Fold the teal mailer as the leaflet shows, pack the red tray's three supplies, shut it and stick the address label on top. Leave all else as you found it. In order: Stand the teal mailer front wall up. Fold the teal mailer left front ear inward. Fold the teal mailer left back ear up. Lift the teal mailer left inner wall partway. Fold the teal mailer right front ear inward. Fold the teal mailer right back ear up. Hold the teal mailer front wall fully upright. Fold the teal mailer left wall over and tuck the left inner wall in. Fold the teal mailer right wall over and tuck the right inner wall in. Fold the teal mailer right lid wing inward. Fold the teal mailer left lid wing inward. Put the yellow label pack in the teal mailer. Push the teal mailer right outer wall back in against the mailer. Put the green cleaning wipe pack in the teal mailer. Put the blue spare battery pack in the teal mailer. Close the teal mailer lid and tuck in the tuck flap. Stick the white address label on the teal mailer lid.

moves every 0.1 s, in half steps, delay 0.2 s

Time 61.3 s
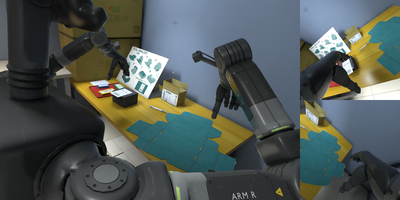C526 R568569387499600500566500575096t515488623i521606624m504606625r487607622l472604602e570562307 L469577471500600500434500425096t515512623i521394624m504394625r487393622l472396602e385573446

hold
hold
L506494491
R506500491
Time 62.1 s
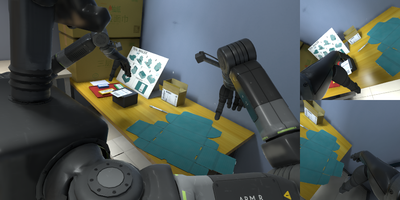C526 R569569386500600500566500575096t515488623i521606624m504606625r487607622l472604602e573562305 L470578471500600500434500425096t515512623i521394624m504394625r487393622l472396602e389573444

R497500499501500502500
R492502503503498505500
R485504507505498511500e501500497
R479504511508496516500e501498494
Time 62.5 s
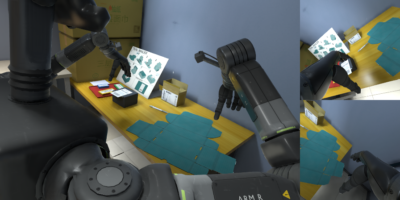C526 R568569387499600500566500575096t515488623i521606624m504606625r487607622l472604602e573562305 L470578471500600500434500425096t515512623i521394624m504394625r487393622l472396602e389573444

R472506515510496520500e502498492
R462508519513496528500e500502493
R456506520514496534500e500502493
R450502522516496540500e501502490
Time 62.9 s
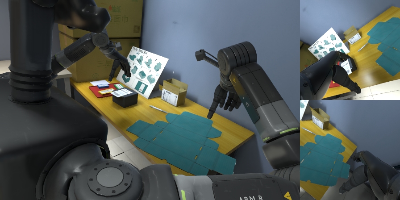C526 R562571391484598507563505577096t515488623i521606624m504606625r487607622l472604602e573562303 L470578471500600500434500425096t515512623i521394624m504394625r487393622l472396602e389573444

R444500523515498547500e503504489
R439492524518500555500e501502487
R437484523518504562500e502504485
R437470523518506569500e501502483
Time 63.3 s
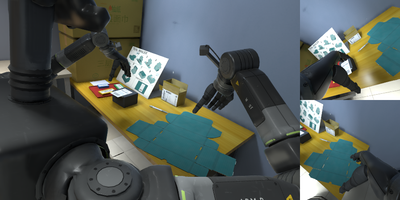C526 R549570397453587516558517579096t515488623i521606624m504606625r487607622l472604602e573563301 L470578471500600500434500425096t515512623i521394624m504394625r487393622l472396602e389573444

R440460521516510578500e501504483
R450446522514514583500e502504480
R463438521511518590500e502506480
R483424522510524598500e502504480
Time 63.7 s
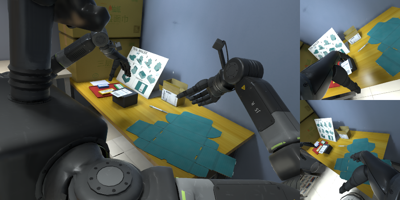C526 R537563401421556527551534579096t515488623i521606624m504606625r487607622l472604602e574563298 L470578471500600500434500425096t515512623i521394624m504394625r487393622l472396602e388573444

R507418522507528605500e501504478
R533416522504530608500e501504478
R563420524502534612500e500504481
R592432522498538617500e500506477
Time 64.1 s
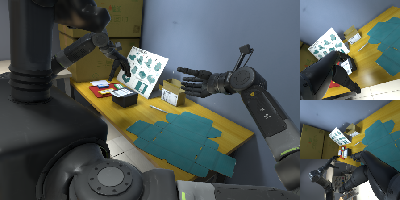C526 R534546407410492544531559574096t515488623i521606624m504606625r487607622l472604602e574564294 L470578471500600500434500425096t515512623i521394624m504394625r487393622l472396602e389573444

R622450518496542621500e500504477
R644474511494544622500e500504477
R654498505492542623500e499504479
R635508505493532627500e499500491
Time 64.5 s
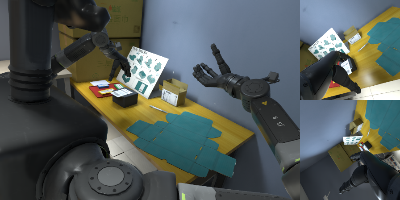C526 R561531413468432566489571569096t515488623i521606624m504606625r487607622l472604602e574564288 L470578471500600500434500425096t515512623i521394624m504394625r487393622l472396602e389573444

R604514508494520629500
R581524508495514628500
R571540507496514630500
R559554503496514625500
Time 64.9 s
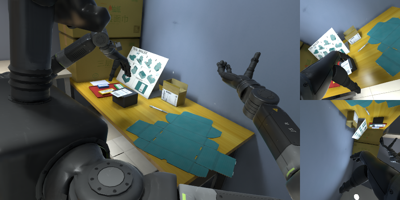C526 R586533415536437569450549571096t515488623i521606624m504606625r487607622l472604602e574564287 L470578471500600500434500425096t515512623i521394624m504394625r487393622l472396602e389573444

R549566500496516625500
R554566488498524624500e500488504
R560562472498536621500e500486504
R558558457499542619500e500484500
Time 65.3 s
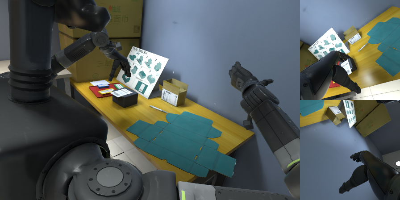C526 R600548415577493563436497577096t515488623i521606624m504606625r487607622l472604602e574563289 L470578471500600500434500425096t515512623i521394624m504394625r487393622l472396602e389573444

R540558451501544610500e500488496
R535562440497546596500e499494491
R531570426491544584500e499504484
R523570420486538572500e498510475
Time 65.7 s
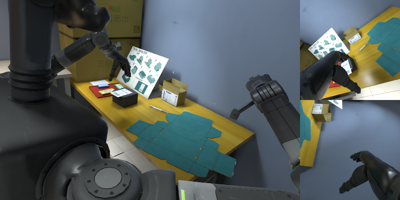C526 R611563406571558540482460590096t515488623i521606624m504606625r487607622l472604602e574560289 L470578471500600500434500425096t515512623i521394624m504394625r487393622l472396602e388573444

R511564420485536566500e499510479
R499554427486532561500
R492546434486528553500
R487536442488522545500
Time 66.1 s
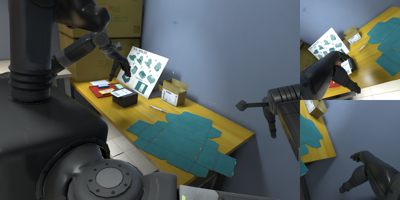C526 R613579389539590517526471592096t515488623i521606624m504606625r487607622l472604602e574562285 L470578471500600500434500425096t515512623i521394624m504394625r487393622l472396602e388573444

R485530446488518538500 L499498498
R486524452489514531500e498508485
R488518458489510524500e498510489
R491514468492506517500e499510494
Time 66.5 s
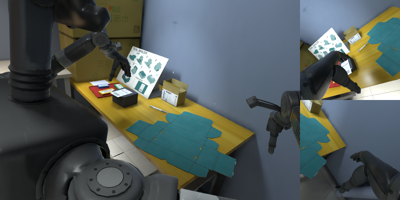C526 R610587377512599506546490588096t515488623i521606624m504606625r487607622l472604602e573562280 L470578471500600500434500425096t515512623i521394624m504394625r487393622l472396602e389573444

R493506478495504510500
R495502489497502507500
hold
hold
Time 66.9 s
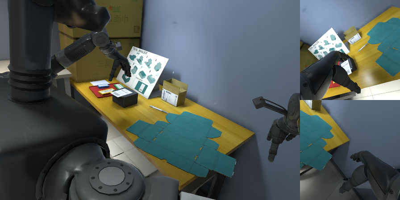C526 R608590371500600500550499586096t515488623i521606624m504606625r487607622l472604602e573564278 L470578471500600500434500425096t515512623i521394624m504394625r487393622l472396602e389573444

hold
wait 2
R498496497
hold
hold
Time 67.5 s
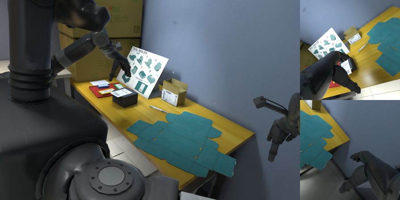C526 R608590371500600500550500586096t515488623i521606624m504606625r487607622l472604602e573564278 L470578471500600500434500425096t515512623i521394624m504394625r487393622l472396602e389573444

R497496499
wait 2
Li499500500m500504500
Li498500500m500524497r500516501l500505502
Li496500500m501550480r500543492l502529507
Li495500500m502554456r502561465l506557491
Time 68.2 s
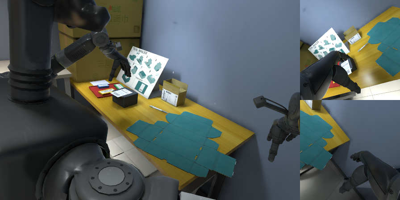C526 R608590371500600500550500586096t515488623i521606624m504606625r487607622l472604602e573564278 L470578471500600500434500425096t515512623i521394624m504395625r487393622l472396602e389573444

R499498498 Lm502533457r503546448l507557463
Lm501511475l504531455
Lm500502493l501507469
Lm500501495l500500490
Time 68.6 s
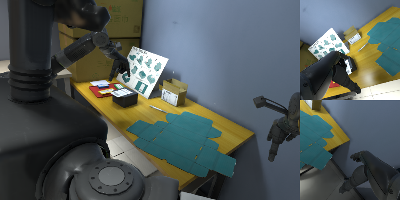C526 R608590371500600500550500586096t515488623i521606624m504606625r487607622l472604602e573564278 L470578471500600500434500425072t515512623i515396624m506455581r490459579l479461581e389573444

R498498501500498500500t500501501i500499501m500498500r500498500l500499501 L502500499t500499501i500502501r500500496l501500495
R490508530502488499500t500507501i500493501m500493500r500493500l500495503 L527518497502502499500t500493501i500507501
R480520567506474499500t500511501i500488501m500488500r500488500l500492504 L560542498504504495500t500488501i500512501l500499498
R474530590509464499500t500515501i500486501m500488500r500488500l501492504 L582558498506506494500t500486501i500512497
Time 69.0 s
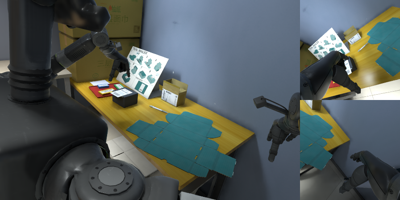C526 R608590371500600500550500587096t515488623i521605624m504606625r487606622l472604602e573564278 L470578471500600500434500425071t515512623i515397625m506456575r490460569l479462562e389573444

R474532594509462499500t500513500i500488500m500488500r500488500l501492504 L587560500507508493500i500511492
R471530594511460498500t500512500i500489500m500488500r500488500l500492503 L588560497507508493500i500511484
R471530594511462498500t500506500i500491500m500489500r500490500l500491502 L585558496507506493500t500499497i501510485
R473528592511462498500t500506500i500496500m500495500r500495500l500493501 L582558496507506493500t500495493i500503493
